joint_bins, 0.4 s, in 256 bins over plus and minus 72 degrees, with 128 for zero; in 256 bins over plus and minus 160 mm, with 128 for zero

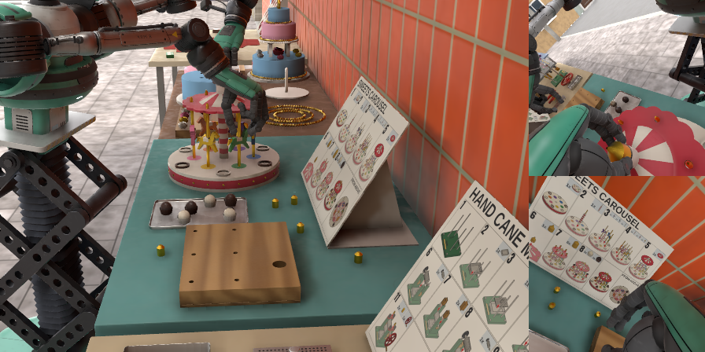R joints 112 54 -103 104 74 -60 45, 569 -175 191, 1 0 -100, 98 19 1, 21, tips 13 20 124, 21 55 126, 7 57 125, -10 40 66, -22 39 59. L joints 116 57 -101 103 133 -74 -60, 429 141 223, -1 1 -100, 20 98 1, 17, tips 19 -32 124, 24 -64 124, 6 -65 124, -10 -41 57, -21 -40 52. Torso joints 257. Base. Camera 857 -1390 573, -19 91 -37, 98 20 -1

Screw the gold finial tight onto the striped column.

128 128 128 129 128 128 128 56 128 128 128 128 128 128 128 128 128 128 128 128 128 128 128 122 102 132 102 133 83 64 6 127 128 127 128 128 128 128 128 128 128 126 127 128 127 127 128 128 128 128
